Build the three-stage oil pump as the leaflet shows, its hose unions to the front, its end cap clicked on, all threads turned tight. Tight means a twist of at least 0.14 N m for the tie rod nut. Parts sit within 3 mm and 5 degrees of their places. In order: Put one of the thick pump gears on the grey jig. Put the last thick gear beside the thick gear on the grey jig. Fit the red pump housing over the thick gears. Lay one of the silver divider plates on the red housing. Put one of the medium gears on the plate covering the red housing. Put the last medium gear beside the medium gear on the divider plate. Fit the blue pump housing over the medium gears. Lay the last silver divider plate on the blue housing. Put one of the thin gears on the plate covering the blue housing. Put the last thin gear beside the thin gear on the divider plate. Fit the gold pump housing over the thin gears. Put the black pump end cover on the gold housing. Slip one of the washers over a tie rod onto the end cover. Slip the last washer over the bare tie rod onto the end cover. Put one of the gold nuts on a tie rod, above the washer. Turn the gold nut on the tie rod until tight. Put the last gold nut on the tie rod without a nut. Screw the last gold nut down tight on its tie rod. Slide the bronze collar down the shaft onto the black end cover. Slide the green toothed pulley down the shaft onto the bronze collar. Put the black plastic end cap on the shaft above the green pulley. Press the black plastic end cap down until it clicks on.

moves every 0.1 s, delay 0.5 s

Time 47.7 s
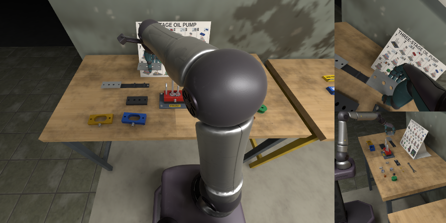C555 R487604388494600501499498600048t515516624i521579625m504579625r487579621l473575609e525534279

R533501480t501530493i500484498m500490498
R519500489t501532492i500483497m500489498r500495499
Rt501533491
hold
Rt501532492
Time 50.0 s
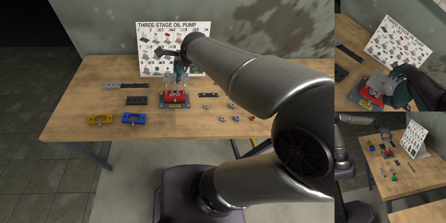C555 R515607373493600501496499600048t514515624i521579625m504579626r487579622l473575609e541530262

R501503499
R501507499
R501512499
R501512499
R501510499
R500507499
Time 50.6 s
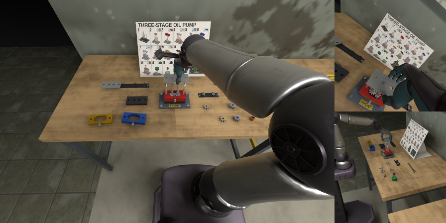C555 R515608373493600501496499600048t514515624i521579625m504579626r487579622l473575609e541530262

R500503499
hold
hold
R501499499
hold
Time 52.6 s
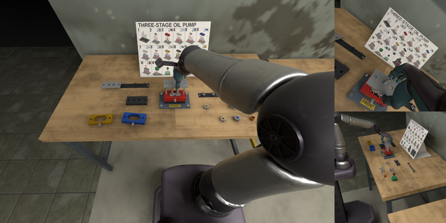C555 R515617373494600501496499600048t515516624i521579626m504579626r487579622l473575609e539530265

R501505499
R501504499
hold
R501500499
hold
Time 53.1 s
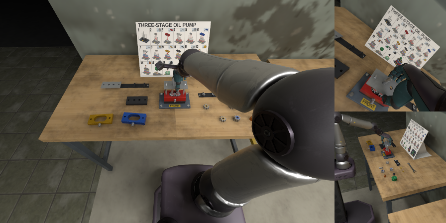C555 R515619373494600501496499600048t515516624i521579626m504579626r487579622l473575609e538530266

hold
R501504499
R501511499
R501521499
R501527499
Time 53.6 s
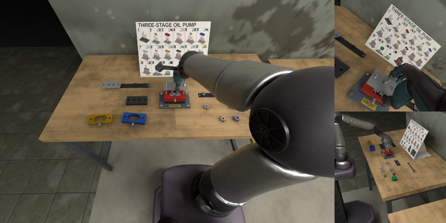C555 R515621373494600501496499600048t515516624i521579626m504579626r487579622l473575609e538530267

R501527499t500529493m501490497r501496499
R501526499
R501520500i500482497m500487497r500494499l500497500
R501511500t500510498i500492499m500496500r500498500l500496500
Rt499503500i500498500m500501501r500499500l500498500
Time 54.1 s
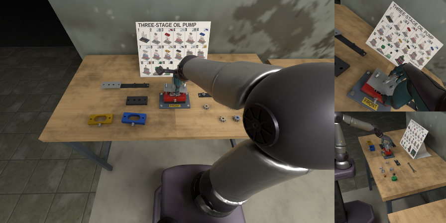C555 R515626373494600501496499600048t515515624i521579626m504579626r487578622l473575609e536531269

Rt499499502i500502501m500504502l500498500
Rt499496502i500504501m500505502
Rt499494502i500505501m500506502l500498500
Rt499493502r500501500
Rt499495501i500502500m500504501l500499500
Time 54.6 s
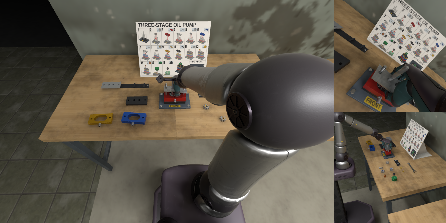C555 R515633373494600502496497600021t515531622i521568624m504567623r488573621l472576609e534531273

Rt500498500i500499500m500501500r500500501
R501502499t500499500i500499500r500501500l500501500
R501500499t500497500i500502500m500502500r500503500l500503500
R501499499t500496501i500505500m500505500r500505500l500506500
R501497499t500490502i500508500m500509501
R501496499t500487503i500508501m500510502l500502500
Rt500486502i500503500m500506501
Rt500491501l500499500
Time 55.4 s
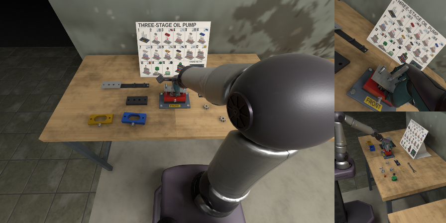C555 R515633373494600502496497600027t515528622i521571625m504569624r488574621l473577609e534531273

Rt500495500i500498500m500499500
Rt501500500
Rt500503500
Rt500504500
Rt500504500
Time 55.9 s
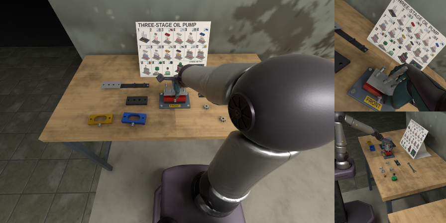C555 R515632372494600501496499600053t515512625i521580625m504580625r488579622l473582609e534531272

hold
hold
R501485499t500494500i500507500m500506500r500507500l500506500
R501470499t500492500i500509500m500508500r500509500l500506501
R501450500
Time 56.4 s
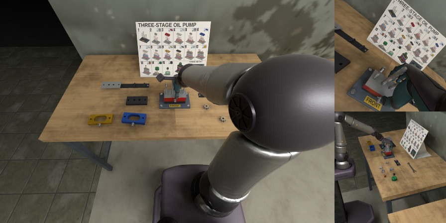C555 R515632372494600501496499600049t515514625i521578625m504579625r488579622l473582609e534531272

R501440499
R505434499l500501500
R513437497499499501500l500502499
R532455495499495502500
R551476494498491503500
R564496493498488504500
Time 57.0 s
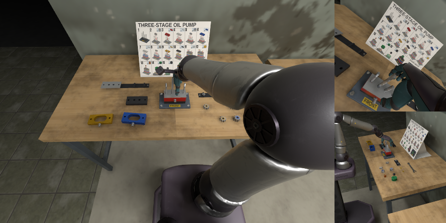C555 R515619373494600501496499600064t515507625i521587625m504587625r488588622l473588610e538530266

R568508492499488504500
R568516492499488504500
R567522492499488504500
R565525493499488504500e482502542
R564526493499487504500
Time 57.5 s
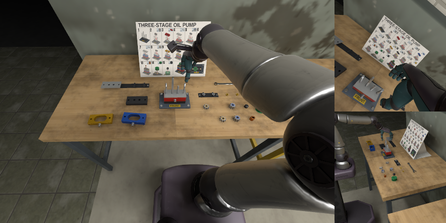C555 R529602371491600498488501599065t515507625i521587625m504587625r488588622l474586610e544530259

R564526493499487503500
R564527493499487503500
R565527493499488503500
R564528492499488504500
R559533493499489504500
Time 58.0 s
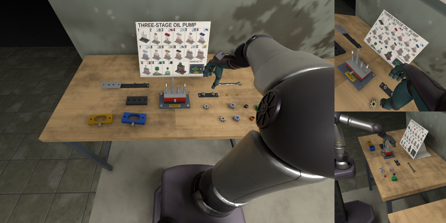C555 R557611368485599494470501596065t515507625i521587625m504587625r488588622l474586610e538531271

R551537493499490503500
R533535495e525523537
R517526496e513515523
R504515498e504508511
hold
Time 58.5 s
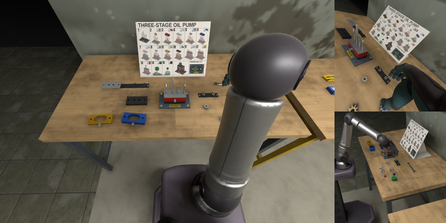C555 R584623364481598490453501589065t515507625i521587625m504587625r488588622l474586610e544539299

R499501499500500500500
hold
hold
hold
hold
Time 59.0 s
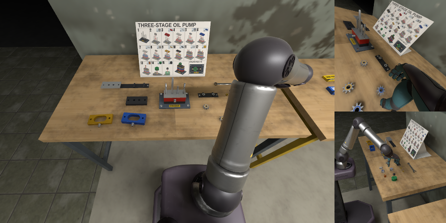C555 R593633363481597488449500586065t515507625i521587625m504587625r488588622l474586610e551546309

hold
hold
R499500500
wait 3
R498506496t500504500i500495500m500495500r500495500l499499499
R496514494l499499499
R495524493501500500500t500504500i500495500m500495500r500495500l499500499
R496529495t500499500i500499500m499500500r500497500l499502498
R498528496t500509499i500495500m500498500l499501498
R499521498t500503500i500499500m500499500l499503498
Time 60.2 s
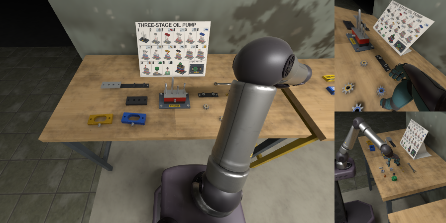C555 R592633363480597488449500586065t515507625i521587625m504587625r488588622l474586610e551545309

R500511499t500509499i500494500m500496500l499500499
Rt500498500i500501500m500499500
hold
Rm500501500
Rm500501500
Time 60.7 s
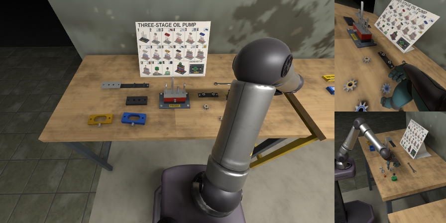C555 R591644362480597489449500586052t515514624i521580625m504582625r488582622l473583609e553548312

hold
hold
Rt500512500i500488500m500488500r500488500l500487500
hold
Rt500512500i500488500m500488500r500488500l500487500
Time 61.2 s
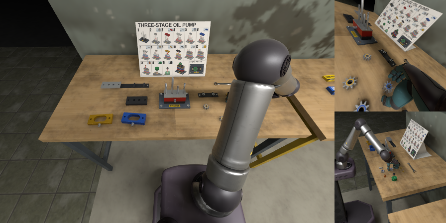C555 R591646361480597489449500586052t515513624i521580625m504581625r488582622l472583609e553548313

Rt500510500i500490500m500490500r500489500
Rt500508500i500495500m500495500r500495500l500495500
Rt500498500i500495500r500495500l500495500
Rt500506498i500496499r500496500l500495500
Rt501515495i500492497m500496498
Rt502523493i500491497m500495498
Rt502521494i500491497
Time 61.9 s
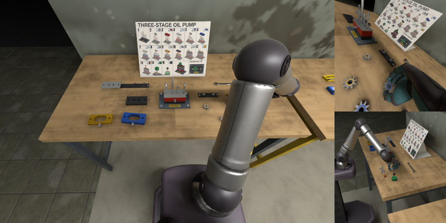C555 R591646361480597489449500586024t515527625i521565626m504566626r488565622l472568609e553548312

Rt502520494i499488497m500493498r500498500l500498500
Ri499488496m501492497
hold
hold
R500494499
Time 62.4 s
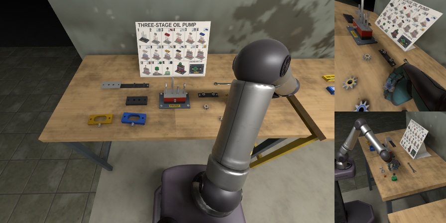C555 R591646361481597489449500586021t515529624i521564625m504565625r488560622l472563609e553548312

R499486499
R498475499e492492491
R494466500
R481459502
R466457504500499500500
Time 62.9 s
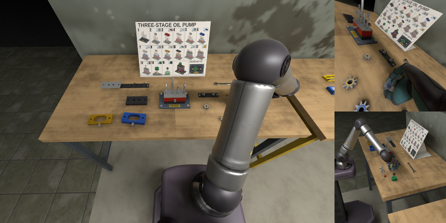C555 R591646361480597489449500586020t515529624i521564625m505565625r488559622l472561609e553548312

R451461506
R443467508
R439471508e475483462
R438472508500499500500
R439473508
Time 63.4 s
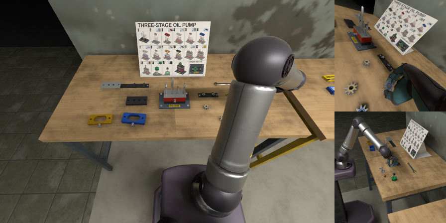C555 R587634362481597489449500586020t515529624i521564625m505565625r488558622l472561609e547542304

R439473508
R439474508
R437476508
R436481509
R435488509
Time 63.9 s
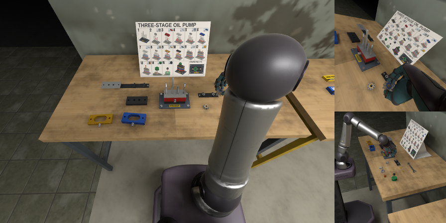C555 R563620366481597488447500585020t515529624i521564625m505565625r488558622l472561609e537534287

R437499508
R442508507
R461513504
R481513502
R496508500
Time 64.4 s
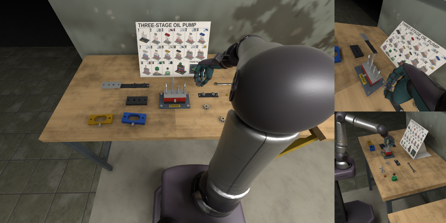C555 R536610370481597488447500585020t515529624i521564625m505565625r488558622l472561609e535532276

hold
R501501499
hold
hold
hold
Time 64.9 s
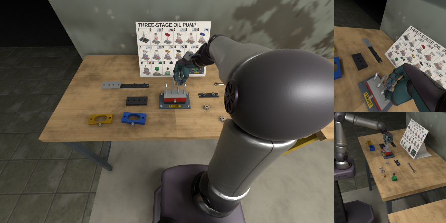C555 R517614373481597488447500585020t515529624i521564625m505565625r488558622l472561609e534532276

hold
hold
hold
R502499499
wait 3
R501499498500499500500
hold
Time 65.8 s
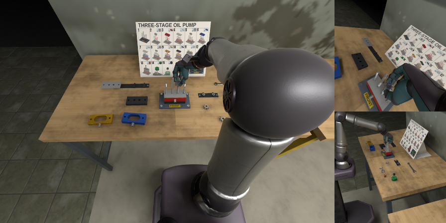C555 R517615373481597488447500585020t515529624i521564625m505565625r488558622l472561609e533532276

R502501498
R502503499
R501504499
R501504499
R500504499e496502502
R501505499e495502503
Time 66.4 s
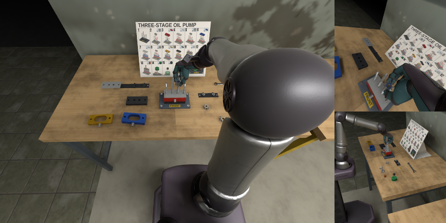C555 R517615372481597488446500584020t515529624i521564625m505565625r488558622l472561609e533532276

R500504499
R501503499
hold
hold
hold
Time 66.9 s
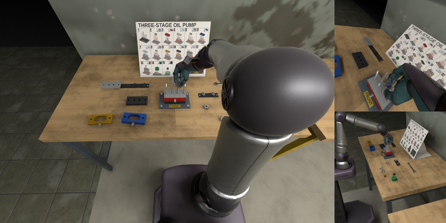C555 R517617372481597488446500584020t515529624i521564625m505565625r488558622l472561609e532533277

R501503498
R501509498
R501518498
R501524499
R501524499
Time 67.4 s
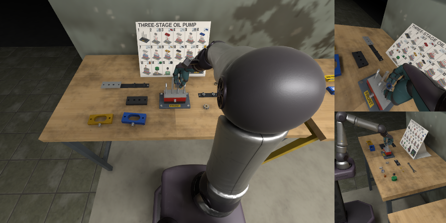C555 R517618373481597488446500584020t515529624i521564625m505565625r488558622l472561609e532532278

R501520499
R501514499
R501509499
hold
hold
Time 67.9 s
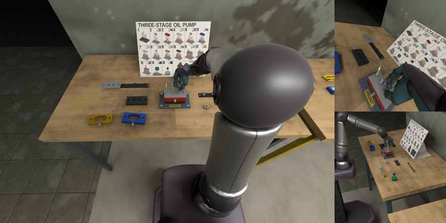C555 R517625372481597488446500584020t515529624i521564625m505565625r488558622l472561609e531533281

hold
hold
Rt501510498i500494499m500496499
Rt500499500i500499500m500499500
Rt500498500i500502500m500502500r500502500l500502500
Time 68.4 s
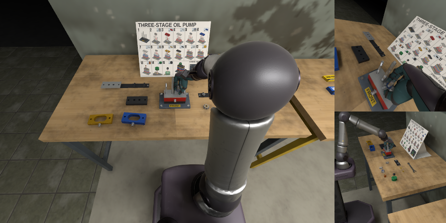C555 R517630372481597488446500584020t515529624i521564625m505565625r488558622l472561609e530534283

Rt500496500i500504500m500504500r500505500l500505500
Rt500490500i500511500m500511500r500517500l499514500
Rt500487500i500513500m500511500r500514500l499513501
Rt500492500i500508500m500507500r500511500l500513500
Rr500506500
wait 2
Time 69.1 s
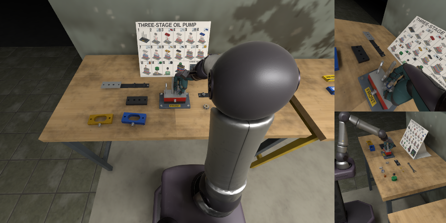C555 R517630372481597488446500584027t515525624i521568626m505568626r488562622l472564609e530534283

hold
hold
R501492499
R501478499
R503461498
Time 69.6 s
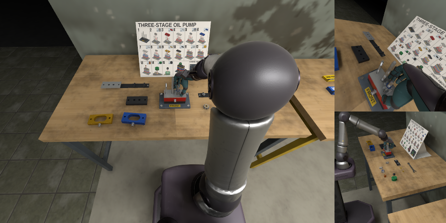C555 R517630372481597488446500584047t515516624i521578626m505577626r488578622l472579609e530534284

R506446497
R519449492500500501500
R537465485
R555485478499500502500
R563499474
R565507474499500502500
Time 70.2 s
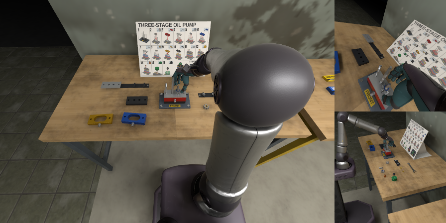C555 R518616372481597488446500584047t515516624i521578626m505577626r488578622l472579609e532532278

R564512475499501501500
R563516475499501501500e500503518
R563517475498501501500
R563517474
R563517475499500501500
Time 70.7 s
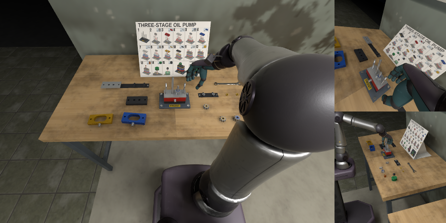C555 R542612363479597488447499585046t515516624i521578626m505577626r488578622l472579609e538531272

R563516475499500502500
R563516475
R561520476
R556527477499500501500e527519543
R543530482e525519538
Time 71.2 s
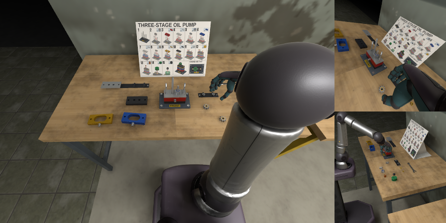C555 R566618353477596486448500585046t515516624i521578626m505577626r488578622l472579609e539533282

R525528489
R510519495
R502510498
hold
hold
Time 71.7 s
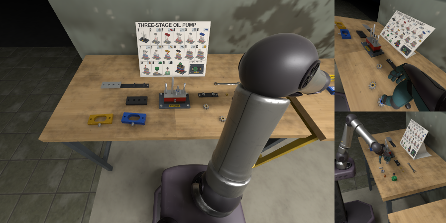C555 R591628344475596485448499585046t515516624i521578626m505577626r488578622l472579609e549540300

hold
hold
hold
hold
hold
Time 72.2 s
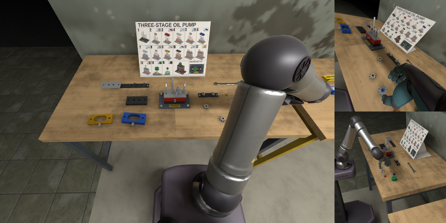C555 R593633343475596485448500585046t515516624i521578626m505577626r488578622l472579609e552542304

hold
R499499499
hold
hold
R499500499
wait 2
R498507498
R496515496
R495525495
R496530496500501500500
R497527497
R498521498
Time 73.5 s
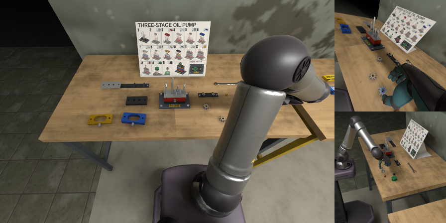C555 R593634343475596485448500585046t515516624i521578626m505577626r488578622l472579609e551542304

R499511499
Re500504506
hold
hold
R500499499
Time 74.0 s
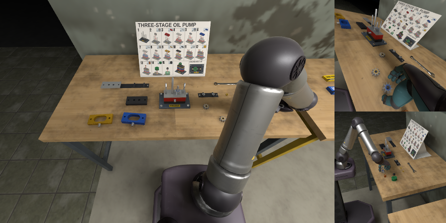C555 R591645341475596485448500586046t515516624i521578626m505577626r488578622l472579609e554545307

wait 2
Rt500513500i500487500m499487500r500488500l500488500
hold
Rt500513500i500486499m500487499r500487499l500488500
Rt500504500
Rt500503499i500497499m500498499r500493500l500494500
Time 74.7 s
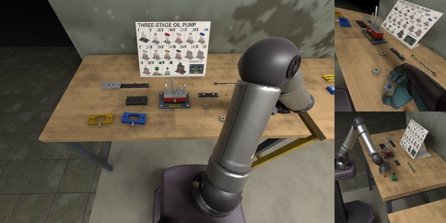C555 R591646341475596485448500586046t515516624i521578626m505577626r488578622l472579609e554546309

Rt501512496i500494498m500498498
Rt502520493i500491497m500496498
Rt502521493i500489497m500495498
Ri499488496m500493498r500499500l500498500
Ri499487496m500492497
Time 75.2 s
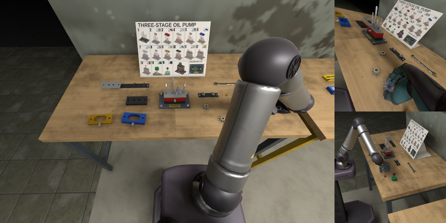C555 R591646341475596485448500586023t515526625i521565626m504564626r488563621l472565609e554546309

hold
hold
R500493499
R500486499
R499475500
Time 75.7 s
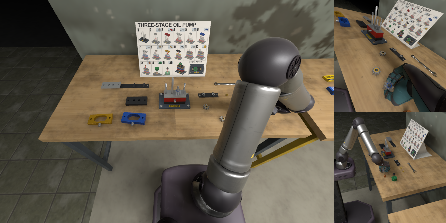C555 R591646341475596485448500586020t516530623i521565625m504565625r488559622l472561609e554546309

R495466501
R484458506
R470454510
R457456515500499500500e471480460
R449461518
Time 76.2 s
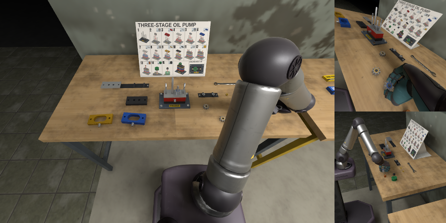C555 R591643341475596485448500586020t516530623i520565625m504565625r488558622l472560609e552544307

R445465520
R444466520
R444466520t501517495
R445466520
R445466520
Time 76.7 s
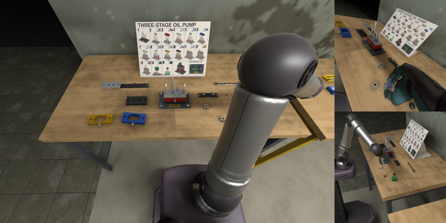C555 R578624346475596485448500585020t516530623i520565625m504565625r488558622l472560609e542536291

R444467521
R443470521500499501500
R441475522
R440484522
R438492523
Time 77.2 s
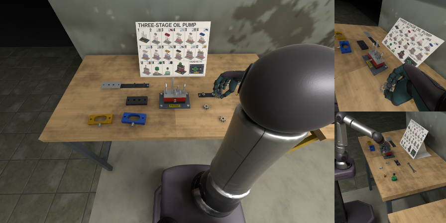C555 R557611355475596484448500585020t515529624i520565625m504565625r488558622l472560609e539531273

R437498523
R439501522
R454502516
R472501510e490502507
R488500504
